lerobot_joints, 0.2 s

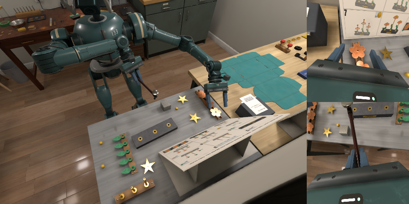R joints 110 6 -92 111 -104 82 90, 394 89 147, 51 17 -84, 31 -95 -1, 13. L joints 48 60 -39 76 -98 46 -18, 643 430 53, 76 -25 -60, -31 -95 0, 76. Torso joints 288. Base. Camera 934 -53 694, -56 23 -79, 40 92 -2
{"right_j1.pos": 110.3, "right_j2.pos": 5.9, "right_j3.pos": -91.6, "right_j4.pos": 111.2, "right_j5.pos": -103.6, "right_j6.pos": 82.0, "right_j7.pos": 90.4, "right_grip.pos": 11, "left_j1.pos": 48.4, "left_j2.pos": 59.9, "left_j3.pos": -38.9, "left_j4.pos": 75.7, "left_j5.pos": -97.9, "left_j6.pos": 45.8, "left_j7.pos": -18.1, "left_grip.pos": 69, "t1.pos": 288.4, "forward.pos": 0.0, "left.pos": 0.0, "turn_left.pos": 0.0}

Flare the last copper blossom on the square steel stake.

{"right_j1.pos": 110.4, "right_j2.pos": 5.9, "right_j3.pos": -91.6, "right_j4.pos": 111.3, "right_j5.pos": -103.8, "right_j6.pos": 82.0, "right_j7.pos": 90.5, "right_grip.pos": 0, "left_j1.pos": 48.2, "left_j2.pos": 58.8, "left_j3.pos": -39.2, "left_j4.pos": 74.4, "left_j5.pos": -98.1, "left_j6.pos": 45.0, "left_j7.pos": -19.0, "left_grip.pos": 64, "t1.pos": 288.4, "forward.pos": 0.0, "left.pos": -0.1, "turn_left.pos": 0.0}
